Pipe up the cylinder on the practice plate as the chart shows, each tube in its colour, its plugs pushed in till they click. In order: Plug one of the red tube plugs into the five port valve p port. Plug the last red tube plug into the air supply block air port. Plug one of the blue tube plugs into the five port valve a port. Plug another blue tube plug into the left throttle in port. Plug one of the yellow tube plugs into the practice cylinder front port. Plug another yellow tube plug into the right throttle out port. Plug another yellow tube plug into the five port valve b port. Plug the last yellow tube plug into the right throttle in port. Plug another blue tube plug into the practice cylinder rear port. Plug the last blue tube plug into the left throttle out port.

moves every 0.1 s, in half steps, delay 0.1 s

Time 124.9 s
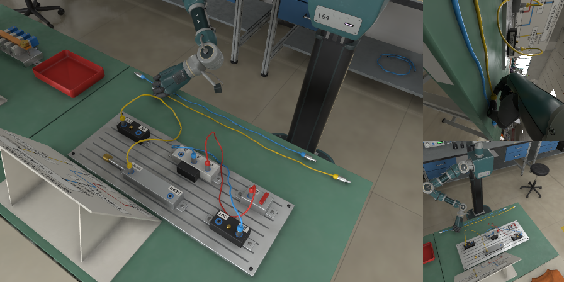C548 R460695480435564542445499416001t517535606i518559608m506544568r490540560l479539554e488625551

R495444486496500496500t502514492i503484491m500500497l500501498
R489424472488504492500t501510494i502488494m500500497r500501498l500501498
R482422455477508483500t500506496i501492496m500500497r500501498
R474430443467512473500t500506497m500501498l500501499e494470498
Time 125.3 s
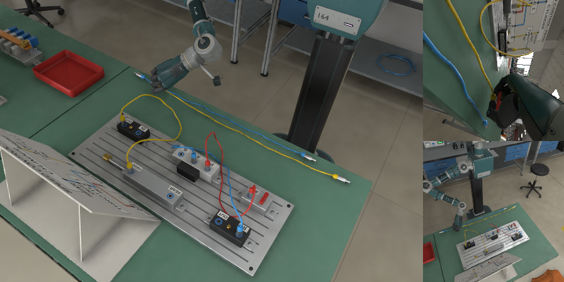C548 R459686477438567540444498417002t518534607i518558608m507544564r490541557l479540552e487620553

R469442435463516469500t500506497i501493497r499501499e490476492
R467452431461516468500m500501500r499502500l500501500e491488486
R473460427459514468500t501506497i501494497l500501500e493502482
R479462425459514468500i501493496
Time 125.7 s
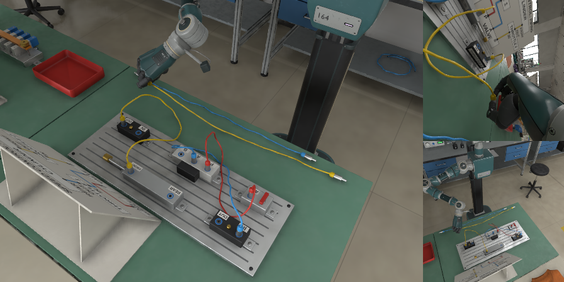C548 R453675463458587526435491425003t517534607i518558609m507545562r490542556l478541551e485616550

R491466424459516468500i501494497r500501499
R505468422459516468500
R521472423461514468500
R533478425461514468500
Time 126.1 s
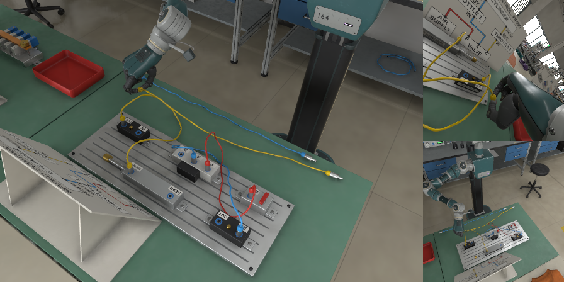C548 R451669446482598502424487437003t518534607i518558608m507545562r490543556l478542551e483620544

R543484430461516468500
R553486434461516468500
R561490438461514468500
R564494441459514468500
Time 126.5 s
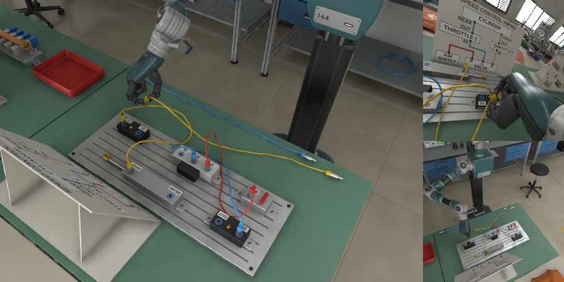C548 R460665430503597475414490449003t518534606i518558608m507545562r490543556l478542551e483625538

R568500441459516468500
R570506441463514471500
R564518445473510477500e511544470
R556528452483506485500
